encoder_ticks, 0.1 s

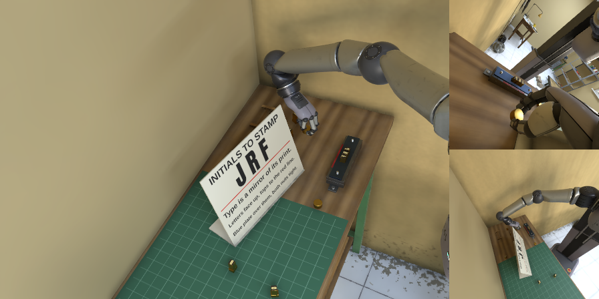R joints 82 62 66 43 -56 -102 -160, 383 -469 88, 0 0 -100, -72 69 0, 16, tips 13 24 104, 19 53 106, 6 53 105, -8 36 47. Torso joints 831. Base. Camera 325 428 1023, 22 -64 -74, -98 -18 -13
2983,2752,2798,2533,1407,891,222,16,13,24,104,19,53,106,6,53,105,-8,36,47,831,0,0,2048

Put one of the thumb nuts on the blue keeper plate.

2996,2802,2795,2599,1408,909,258,1,14,36,101,19,45,103,6,48,104,-8,36,47,831,0,0,2048
